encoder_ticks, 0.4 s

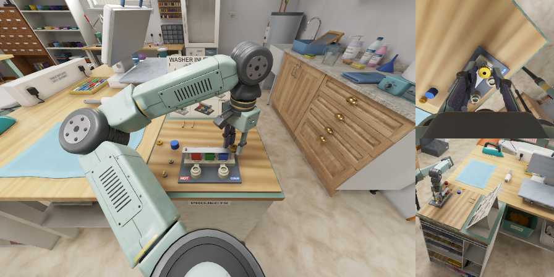R joints -50 105 58 121 60 107 153, 555 -88 108, 1 0 -100, -80 -59 -1, 34. Torso joints 559. Base. Head 0 43. Camera 239 0 434, 73 0 -68, 0 -100 0
1481,3247,2712,3430,2725,3265,3787,34,559,0,0,2048,2046,2537

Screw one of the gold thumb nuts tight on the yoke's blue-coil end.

1426,3349,2758,3426,2674,3173,3296,34,558,0,0,2048,2046,2537
